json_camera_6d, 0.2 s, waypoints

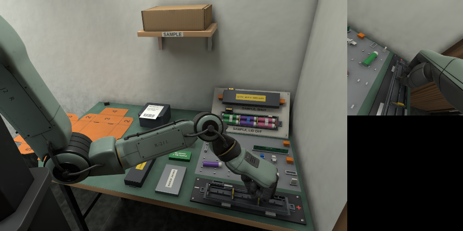R 241 227 639, 17 87 47, 88 8 -46, 0, tips 19 47 149, 22 67 151, 8 53 81, -13 50 72. Base. Camera 578, -6 -86 -51
{"arm": {"position": [0.241, 0.227, 0.639], "rotation": [0.438, -0.490, 0.754, 0.883, 0.078, -0.462], "gripper": 0.000, "thumb": [0.019, 0.047, 0.149], "index": [0.022, 0.067, 0.151], "middle": [0.008, 0.053, 0.081], "ring": [-0.013, 0.050, 0.072]}, "base": [0.000, 0.000, 0.000]}

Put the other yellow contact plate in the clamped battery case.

{"arm": {"position": [0.241, 0.227, 0.639], "rotation": [0.438, -0.490, 0.754, 0.883, 0.079, -0.462], "gripper": 0.000, "thumb": [0.019, 0.046, 0.149], "index": [0.022, 0.069, 0.151], "middle": [0.008, 0.053, 0.080], "ring": [-0.013, 0.050, 0.072]}, "base": [0.000, 0.000, 0.000]}
